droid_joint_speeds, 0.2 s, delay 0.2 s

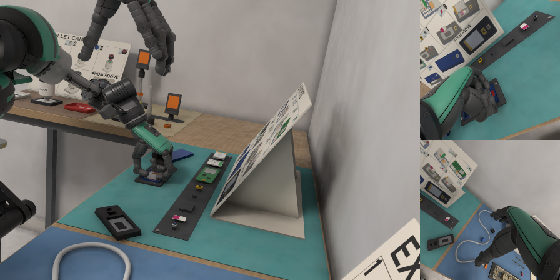R joints 117 55 -67 112 -98 100 -127, 480 -189 308, 0 0 -100, 100 0 0, 96, tips 15 -12 123, 21 106 124, 4 106 125, -13 107 122, -28 104 102. L joints 53 47 -54 129 31 -89 60, 465 111 3, 1 0 -100, -100 6 -1, 8, tips 18 -31 106, 18 -63 108, 6 -43 73, -10 -40 63, -22 -39 57. Torso joints 207. Base. Camera 666 -713 359, -9 96 -27, 98 13 14

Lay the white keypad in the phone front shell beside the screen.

[0.00, 0.00, 0.00, 0.00, 0.00, 0.00, 0.00, 0.00, 0.000, 0.000, 0.000, 0.000, 0.000, 0.000, 0.000, 0.000, 0.000, 0.000, 0.000, 0.000, 0.000, 0.000, 0.000, 0.03, -0.01, 0.03, 0.01, 0.04, -0.04, -0.01, 0.92, 0.000, 0.000, 0.000, 0.000, 0.000, 0.000, 0.000, 0.000, 0.000, 0.000, 0.000, 0.000, 0.000, 0.000, 0.000, 0.000, 0.000, 0.000, 0.00]
